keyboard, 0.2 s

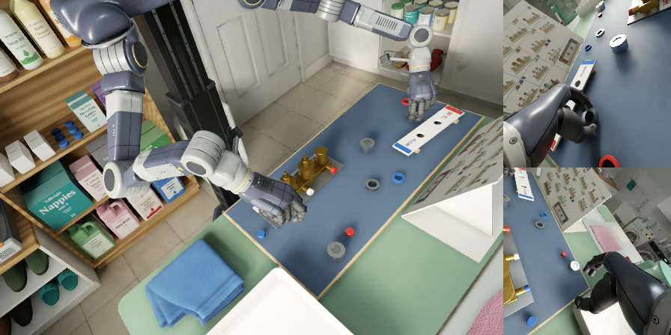R -66 592 409, 0 100 0, 97 0 -24, 52, tips 15 13 124, 24 80 125, 6 80 126, -10 40 66, -21 39 60. L 381 751 848, 0 100 0, 11 0 99, 31, tips 15 -23 124, 24 -69 125, 7 -70 124, -10 -40 64, -21 -39 57. Base. Camera 780, -16 71 68, 98 22 0

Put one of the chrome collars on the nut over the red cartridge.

L> a10 r13 s6 x15 thumb 0 2 1 ring 0 0 -2 little 0 0 -1
